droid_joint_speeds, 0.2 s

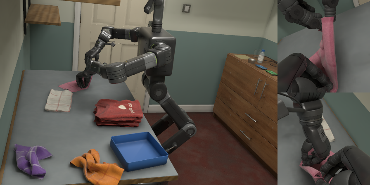R joints 77 52 -76 134 57 -70 48, 380 -98 122, 0 2 -100, 81 59 1, 0, tips 17 42 122, 21 57 125, 4 56 125, -12 53 122, -28 54 110. L joints 81 31 -100 106 63 -36 27, 425 -31 16, -4 -13 -99, -50 86 -9, 0, tips 14 -45 123, 24 -48 125, 4 -48 125, -13 -47 122, -27 -49 110. Torso joints 275. Base. Camera 586 1742 784, -26 -88 -40, -96 23 13

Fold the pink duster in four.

[0.13, -0.33, 0.03, -0.29, 0.06, -0.21, 0.11, 1.00, 0.000, 0.000, 0.000, 0.000, 0.000, 0.000, 0.000, 0.000, 0.000, 0.000, 0.000, 0.000, 0.000, 0.000, 0.000, 0.00, 0.00, 0.00, 0.00, 0.00, 0.00, 0.00, 1.00, 0.000, 0.000, 0.000, 0.000, 0.000, 0.000, 0.000, 0.000, 0.000, 0.000, 0.000, 0.000, 0.000, 0.000, 0.000, 0.000, 0.000, 0.000, 0.00]
